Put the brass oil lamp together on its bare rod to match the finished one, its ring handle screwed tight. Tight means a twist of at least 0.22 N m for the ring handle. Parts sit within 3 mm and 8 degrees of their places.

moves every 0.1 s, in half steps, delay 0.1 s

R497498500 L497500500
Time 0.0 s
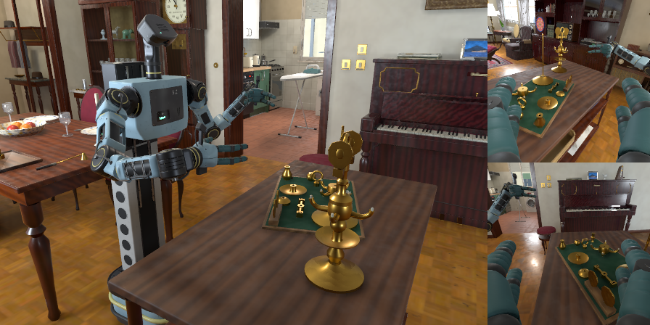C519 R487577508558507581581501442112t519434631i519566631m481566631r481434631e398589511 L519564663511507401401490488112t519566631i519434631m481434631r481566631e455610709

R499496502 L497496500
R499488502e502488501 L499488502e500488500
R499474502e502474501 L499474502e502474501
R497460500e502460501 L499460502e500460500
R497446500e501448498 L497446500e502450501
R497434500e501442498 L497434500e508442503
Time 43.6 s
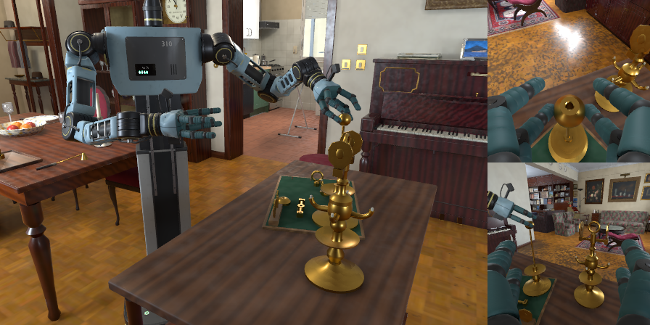C519 R481550477600494495495500400112t519434631i519566631m481566631r481434631e369566530 L577551515546553429416500446052t519534631i519466631m481477634r481526634e528546623

L497564500
L497590500e477520507
L496614502e471526505
L496632502e468530503
L496642502
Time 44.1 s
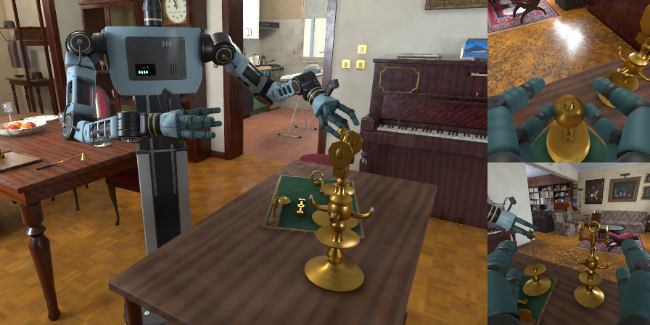C519 R481550477600494495495500400112t519434631i519566631m481566631r481434631e369566530 L577565515546553429416500446052t519534631i519466631m481477634r481526634e524550625

L496642502
L494634501
L494620501
L494592501
L496564502
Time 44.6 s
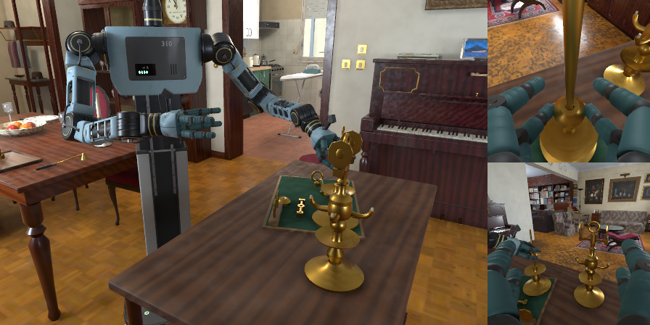C519 R481550477600494495495500400112t519434631i519566631m481566631r481434631e369566530 L577592515546553429416500446052t519534631i519466631m481476634r481525634e517557623

L496534502
L496516502
hold
hold
hold
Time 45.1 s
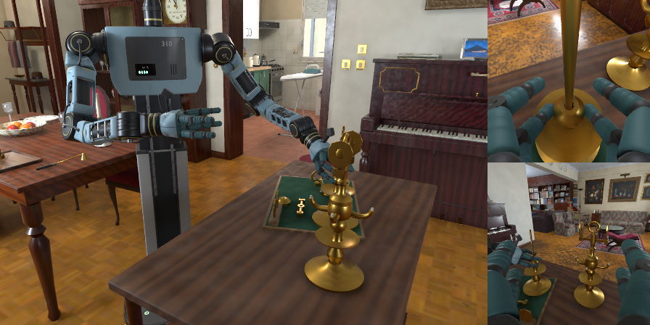C519 R481550477600494495495500400112t519434631i519566631m481566631r481434631e369566530 L577600515546553429416500446052t519534631i519466631m481476634r481525634e515560621

hold
Lm500505499r500496499
Lm500499500r500501500
Lt500502500i500498500m500498500r500502500
Lt500505500i500495500m500496499r500504499
Lt500511500i500489500m500487497r500514497
Lt500510500i500489500m500479496r500519497
Lt500504500i500495500m500484497r500514497
Lt500499500i500501500m500492498r500507498
L498498503i500502500m500499499r500501499
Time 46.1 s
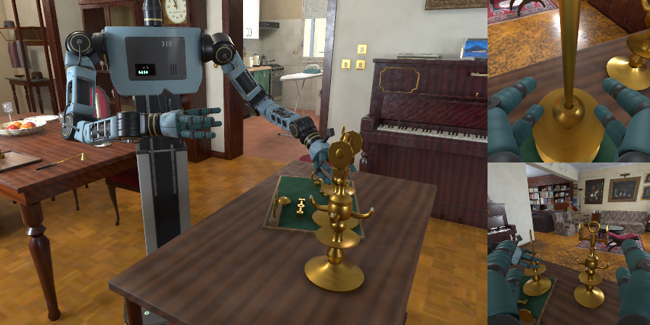C519 R481550477600494495495500400112t519434631i519566631m481566631r481434631e369566530 L577600515546553429416500446072t519544631i519456631m481458632r481541632e515560621

L496498505m500501500r500499500
L490494513t500499500m500501500e503494512
L483490525m500501500e495490526
L478492549500496500500
L476500577500488500500
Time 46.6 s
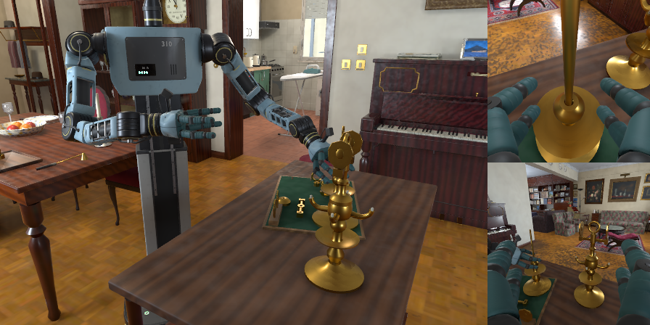C519 R481550477600494495495500400112t519434631i519566631m481566631r481434631e369566530 L576600517546553429416500446068t519542631i519458631m481457631r481542631e515559623

L483514601502478501500
L495532615502468501500
L509544620502462501500
L518554622502460501500e407524517
L520556621503462502500e419516514
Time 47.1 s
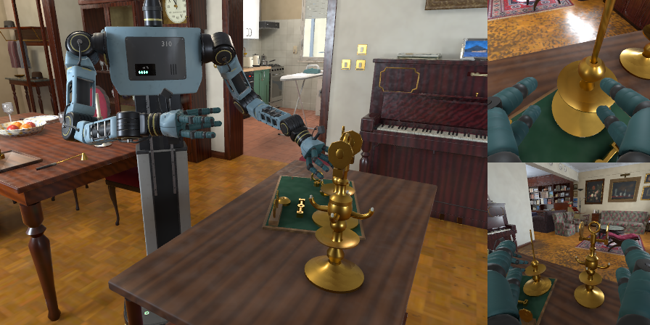C519 R481550477600494495495500400112t519434631i519566631m481566631r481434631e370566530 L574603534555554436424499435068t519542631i519458631m481458631r481542631e501561632

L522558623503466502500e432508513
L521560624502470501500e445502513
L522562623502474501500e456498514
L519562610503476500500e464502505
L514562587503478500500
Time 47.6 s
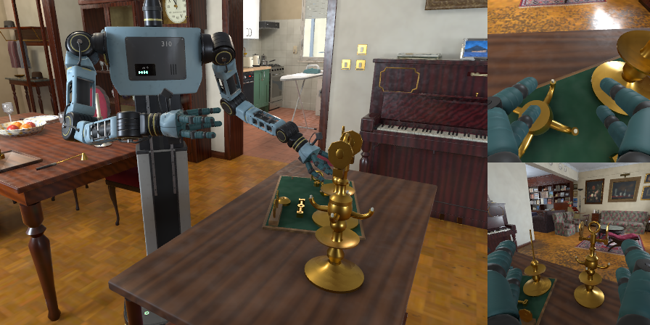C519 R481550477600494495495500400112t519434631i519566631m481566631r481434631e370566530 L579614558567555450440499420068t519542631i519458631m481458631r481542631e489562635

L509552560502482501500
L503532532500488500500
hold
hold
L498500503
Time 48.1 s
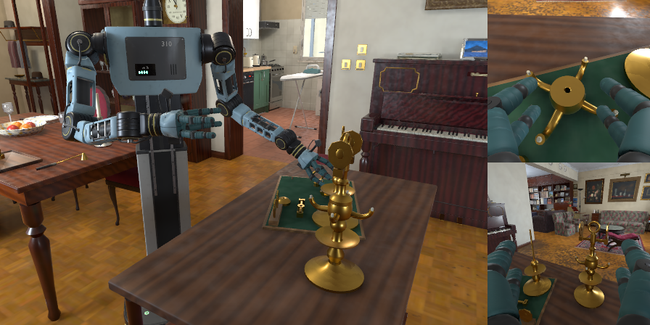C519 R481550477600494495495500400112t519434631i519566631m481566631r481434631e370566530 L582623570571556458449499414068t519542631i519458631m481458631r481542631e484564634

hold
hold
L512510494
L527520488
L536528482
